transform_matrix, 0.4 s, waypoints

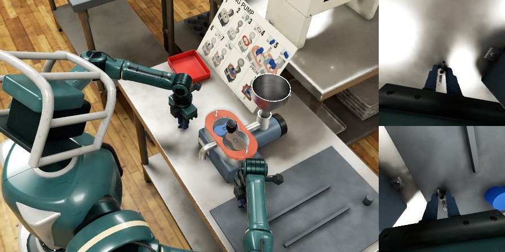R 489 -159 26, 1 1 -100, -18 -98 -1, 19. L 494 231 16, 1 0 -100, 10 -99 1, 19. Base. Camera 23 -556 1172, 33 52 -79, 85 -53 0
right matrix: 0.984 -0.178 0.006 0.489 -0.178 -0.984 0.006 -0.159 0.005 -0.007 -1.000 0.026; gripper: 0.019
left matrix: 0.995 0.103 0.007 0.494 0.103 -0.995 -0.005 0.231 0.007 0.006 -1.000 0.016; gripper: 0.019
base: 0.000 0.000 0.000

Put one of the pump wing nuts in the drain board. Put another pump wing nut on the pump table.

right matrix: 0.984 -0.179 0.005 0.489 -0.179 -0.984 0.006 -0.159 0.004 -0.007 -1.000 0.025; gripper: 0.040
left matrix: 0.995 0.103 0.007 0.494 0.103 -0.995 -0.005 0.231 0.006 0.006 -1.000 0.015; gripper: 0.038
